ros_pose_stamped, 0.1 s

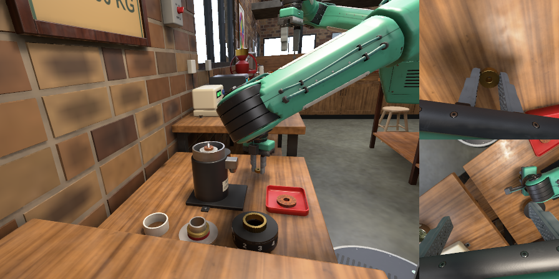R 424 19 467, 0 0 -100, 0 100 0, 110. L 474 170 31, 0 -1 -100, -100 6 -1, 27. Camera 119 901 429, 59 -74 -32, -79 -61 -6
right_pose: {position: {x: 0.4238, y: 0.0191, z: 0.4668}, orientation: {x: 0.000, y: -1.000, z: 0.000, w: 0.001}}
right_gripper: {position: 0.1100}
left_pose: {position: {x: 0.4743, y: 0.1704, z: 0.0314}, orientation: {x: 0.687, y: -0.727, z: 0.005, w: 0.001}}
left_gripper: {position: 0.0267}

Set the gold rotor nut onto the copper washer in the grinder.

left_pose: {position: {x: 0.4755, y: 0.1738, z: 0.0635}, orientation: {x: 0.702, y: -0.712, z: 0.005, w: 0.002}}
left_gripper: {position: 0.0000}
